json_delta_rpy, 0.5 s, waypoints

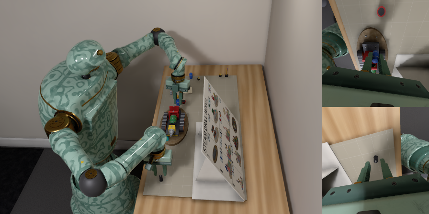R 467 -180 65, 0 -1 -100, -98 -18 0, 29. L 432 242 101, -2 -18 -98, 100 -8 0, 18. Base. Camera 835 -980 1152, -29 71 -64, 95 30 -10

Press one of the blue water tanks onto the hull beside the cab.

{"right": {"position": {"x": 0.1, "y": 0.0, "z": -0.1}}, "left": {"position": {"x": -0.3, "y": -2.0, "z": -32.1}, "rotation": {"roll": -0.5, "pitch": 0.2, "yaw": 0.0}, "grip": 0.00}, "base": {"forward": -0.1, "left": 0.0, "turn_left": 0.0}}
